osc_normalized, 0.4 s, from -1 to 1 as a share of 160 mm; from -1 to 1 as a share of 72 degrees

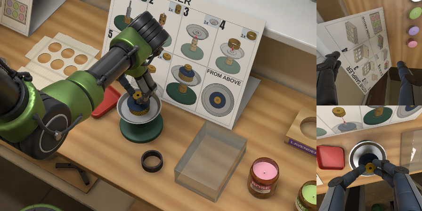R 473 -46 133, 2 -11 -99, 25 -96 11, 15, tips 0 -16 144, 12 16 146, -12 16 145. L 383 547 280, 35 29 -89, -94 11 -33, 126, tips 0 75 145, 12 -74 147, -12 -74 147. Base. Camera 39 -726 1154, 35 48 -80, 77 -64 -4

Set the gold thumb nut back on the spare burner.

[0.009, -0.005, 0.003, 0.000, -0.002, -0.639, 0.99, 0.000, 0.000, 0.000, 0.000, 0.000, 0.000, 0.000, 0.000, 0.000, 0.000, 0.000, 0.000, 0.000, 0.000, 0.000, -1.00, 0.000, 0.000, 0.000, 0.000, 0.000, 0.000, 0.000, 0.000, 0.000, 0.000, 0.000, 0.000]
